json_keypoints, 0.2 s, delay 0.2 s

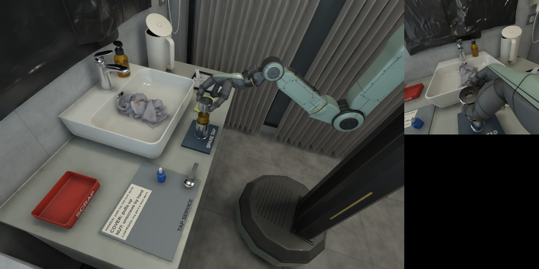R 569 230 197, 21 68 -71, 96 -29 0, 45, tips 20 25 149, 31 88 150, 8 89 150, -14 52 67. Base. Camera 316 792 684, 28 -62 -74, -86 -50 10
{"arm": {"points": [544.3, 148.8, 281.5, 538.0, 239.4, 196.6, 600.2, 220.5, 196.7], "thumb": [20.4, 24.6, 148.6], "index": [31.3, 88.4, 149.8], "middle": [7.6, 89.2, 149.7], "ring": [-13.7, 52.1, 67.2]}, "base": [0.0, 0.0, 0.000]}

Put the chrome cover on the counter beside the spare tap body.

{"arm": {"points": [543.0, 148.4, 290.0, 544.8, 236.9, 205.2, 592.7, 221.7, 205.2], "thumb": [23.9, 67.6, 133.1], "index": [28.3, 63.9, 143.8], "middle": [7.6, 65.7, 141.7], "ring": [-13.7, 52.2, 67.3]}}
